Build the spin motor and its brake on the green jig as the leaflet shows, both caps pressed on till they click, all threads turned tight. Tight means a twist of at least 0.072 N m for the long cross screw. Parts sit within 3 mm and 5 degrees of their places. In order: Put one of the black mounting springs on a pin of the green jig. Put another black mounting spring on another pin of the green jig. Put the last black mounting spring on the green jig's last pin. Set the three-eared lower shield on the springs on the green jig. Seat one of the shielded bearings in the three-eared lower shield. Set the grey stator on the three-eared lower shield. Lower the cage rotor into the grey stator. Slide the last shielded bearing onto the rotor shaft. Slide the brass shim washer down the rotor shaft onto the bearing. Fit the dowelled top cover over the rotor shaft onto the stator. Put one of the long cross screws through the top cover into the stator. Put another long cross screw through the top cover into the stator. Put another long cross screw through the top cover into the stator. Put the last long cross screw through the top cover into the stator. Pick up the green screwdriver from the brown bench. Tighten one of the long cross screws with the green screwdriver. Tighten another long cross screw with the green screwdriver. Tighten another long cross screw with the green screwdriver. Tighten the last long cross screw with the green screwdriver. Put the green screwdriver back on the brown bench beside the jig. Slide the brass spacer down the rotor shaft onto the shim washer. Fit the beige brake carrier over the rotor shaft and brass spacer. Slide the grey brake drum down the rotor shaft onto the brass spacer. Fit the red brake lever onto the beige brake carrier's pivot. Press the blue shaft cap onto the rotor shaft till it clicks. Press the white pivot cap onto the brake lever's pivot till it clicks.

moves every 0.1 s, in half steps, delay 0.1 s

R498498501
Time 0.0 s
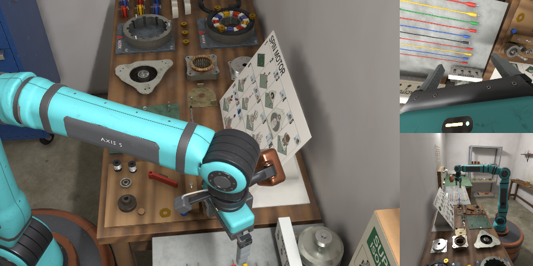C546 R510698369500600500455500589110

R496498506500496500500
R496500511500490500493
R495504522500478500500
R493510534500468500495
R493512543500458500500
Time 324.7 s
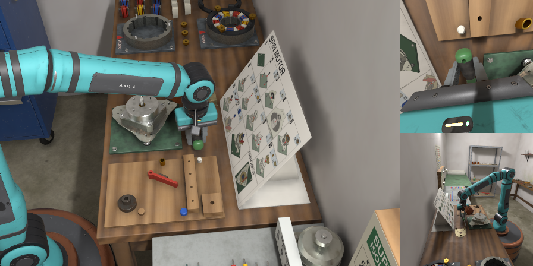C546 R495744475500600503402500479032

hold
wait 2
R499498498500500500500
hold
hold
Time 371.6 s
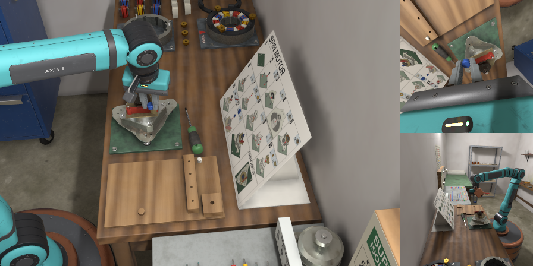C546 R464704474499598519401496512018

R465462588510454498500
R466472585510454498500
R470512575508460499500
R476554559506470499500
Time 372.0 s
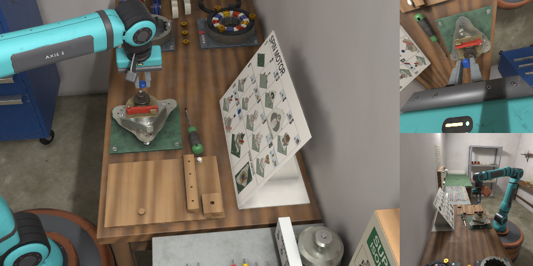C546 R458698489495597523401499485018

R486572537504482498500
R492564517
R495540504
R497522499
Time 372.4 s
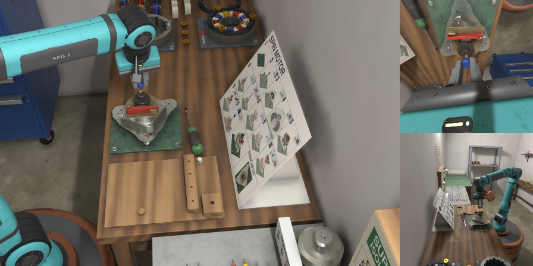C546 R455707497493597524404500472018

R499510498
hold
hold
hold
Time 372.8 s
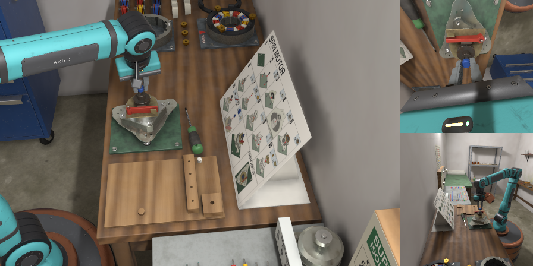C546 R455711497493597524404500472018

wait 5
R498500496
R497504497
R497506497
R497506499
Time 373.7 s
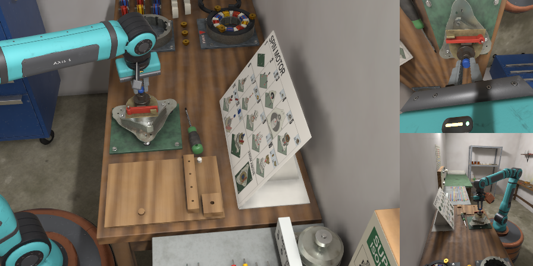C546 R455711497493597524404500472018

hold
R498502501
hold
R497500503496500500500
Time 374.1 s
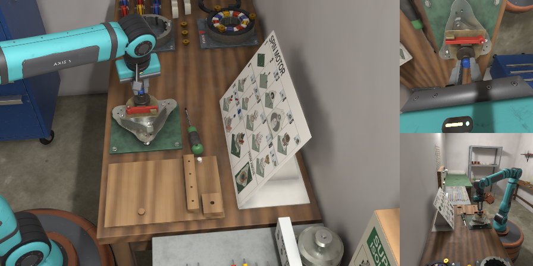C546 R455712497493597524404500472018

R497498503489500496500
R497498503482500495500
R498498501477500493500
R498500501475500494500
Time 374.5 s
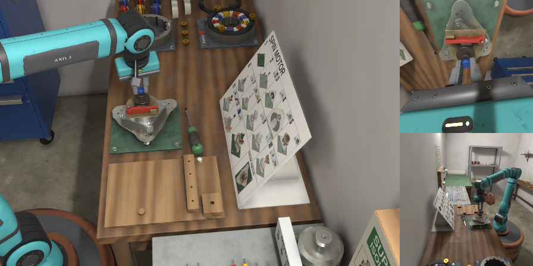C546 R455712497495598518404500472018

R498502501475500494500
R498502501478500495500
R499502498482500495500
R498504496
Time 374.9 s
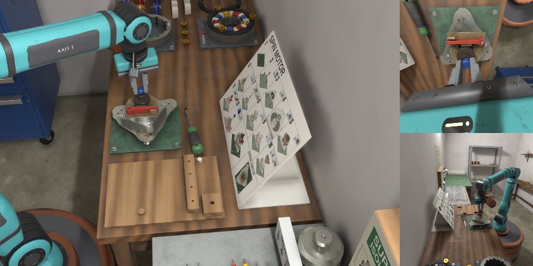C546 R455713498499600504404500472018

R498504496495500498500
hold
hold
hold
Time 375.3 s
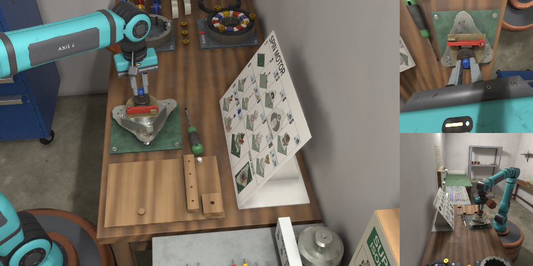C546 R455714497500600500404500472018

R497502499
R499506498
R499510498
R499512498
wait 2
R499506498
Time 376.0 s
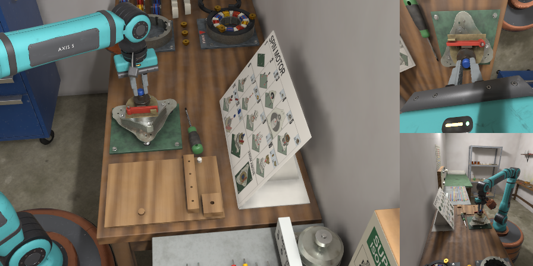C546 R455714497500600500404501472018

R497500499498500501510
hold
R497496499
hold
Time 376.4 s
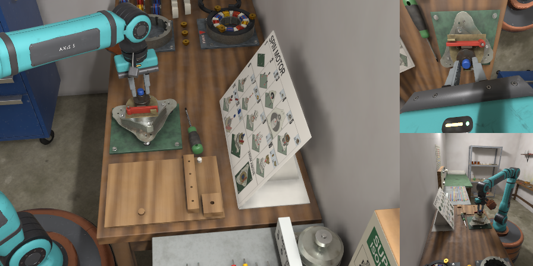C546 R455715497500600500404500472028

hold
hold
hold
R499480498502498499500
R504462494502496499500
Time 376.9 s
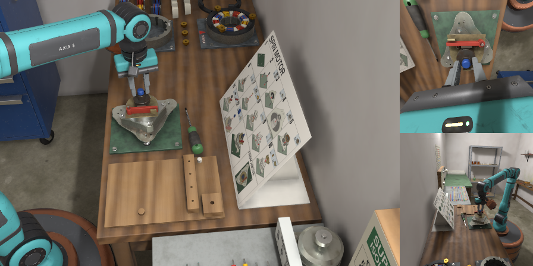C546 R455714497500600500404500472028

R518448481500486500500
R533450466500474500497
R548470455500462500500
R553494448500456500500
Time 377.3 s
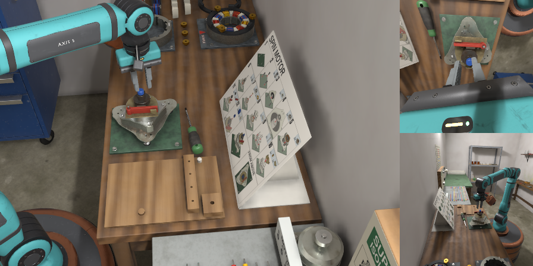C546 R458707494500600500407500462025

R556514444498454501500
R558522443497454499500
R557524442499454498500
R557524442499454498497
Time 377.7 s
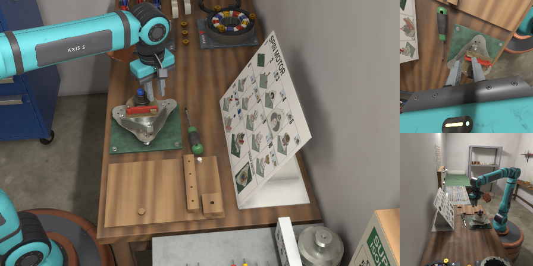C546 R468709485500600500421500439025

R555524442499454498500
R556524444499454498500
R558524443499454498500
R558524443498454501500
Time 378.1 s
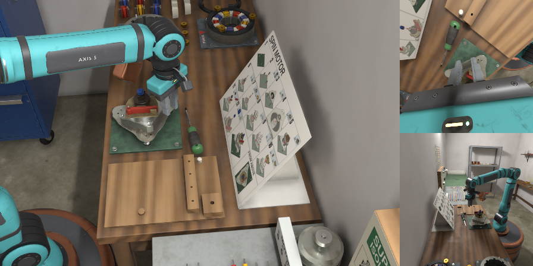C546 R478713475500600501441501419022

R558524443498454501500
R558526443497454499497
R556534444499456498500
R553546446499458498500
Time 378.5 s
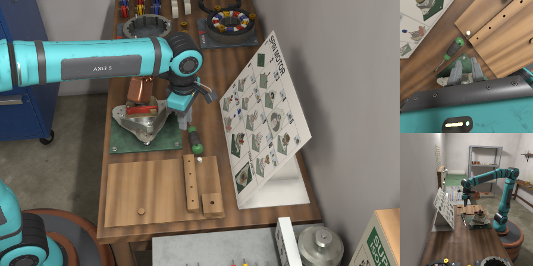C546 R489718466500600500465500406022

R544572456500466500500
R531594471499474498500
R515592485
R506574493
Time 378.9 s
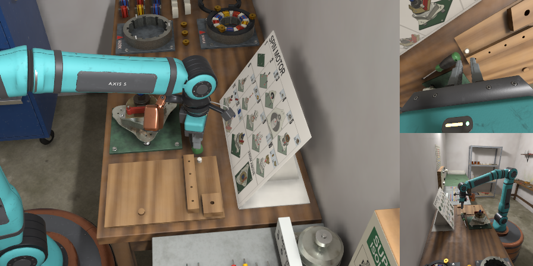C546 R496731459500600501484501401019

R500544496
R497522499
R497508499
hold
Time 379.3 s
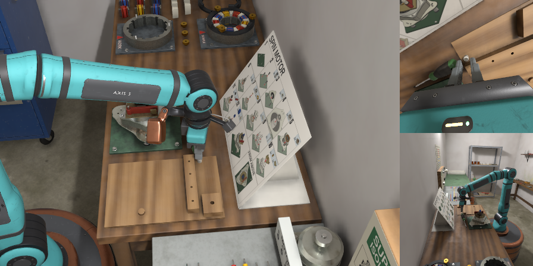C546 R497739459500600500485500401019

hold
hold
R498512501
R498526501
R498538501
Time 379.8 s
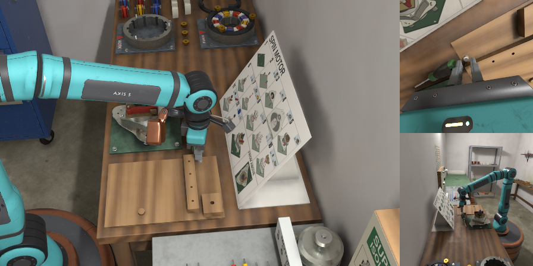C546 R496740459500600500485500401019

R498538501
R497526499
hold
hold
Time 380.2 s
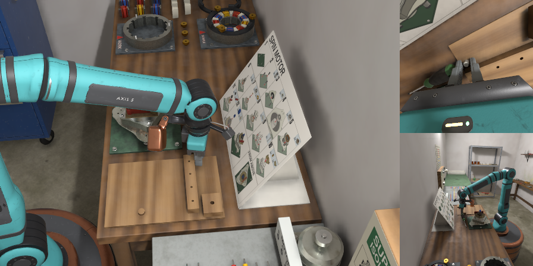C546 R497746459500600500485500401019

hold
R498498501500500500481
hold
hold
hold
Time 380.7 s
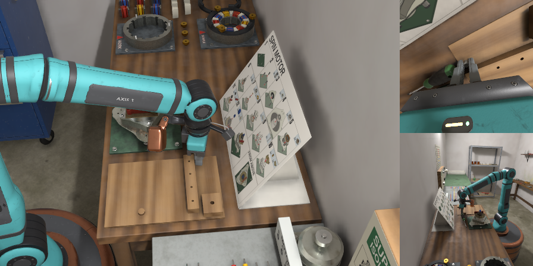C546 R496746459500600500485500401012

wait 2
R499480498
R497460499
R487426506
R473404514500498500500
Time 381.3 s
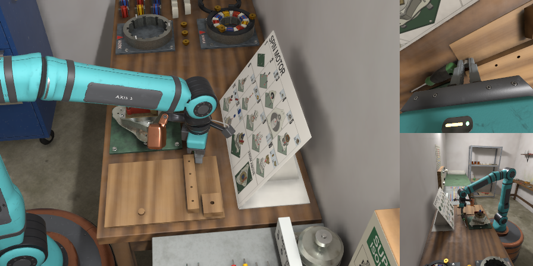C546 R496742459500600500485500401012

R451398528
R430404540500496500500
R412418552500496500500
R403426557500494500500
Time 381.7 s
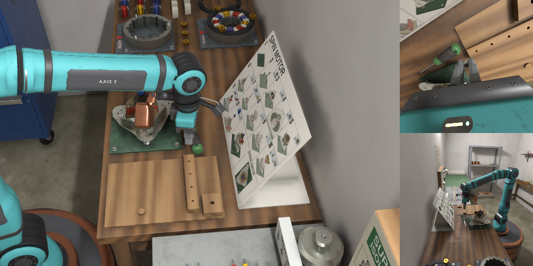C546 R488726464501600500487500401012

R399432558501494502500
R397436559501494502500
R397436559501494502500
R397436559
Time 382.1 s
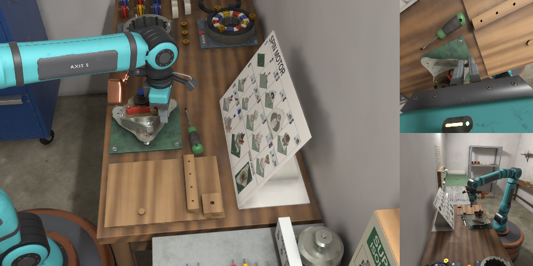C546 R471715473501600499490499401012

R397438559501494502500
R399448558
R410490553503494501500
R427536542
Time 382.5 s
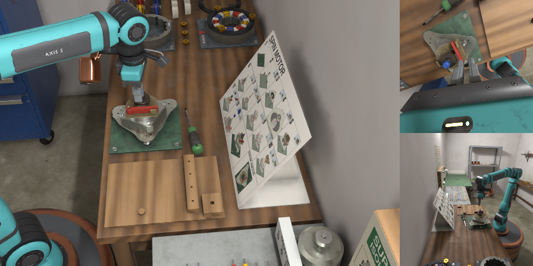C546 R454705483501600499493499400012

R455562527
R477560512
R493542503
R497524499
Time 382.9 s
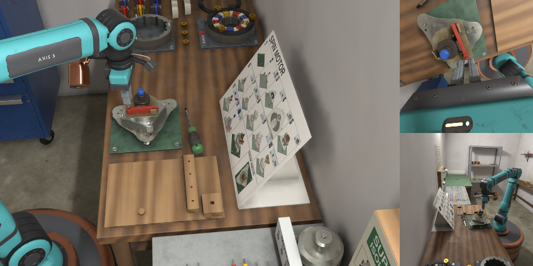C546 R446714488500600500494500400012

hold
R497504499
hold
hold
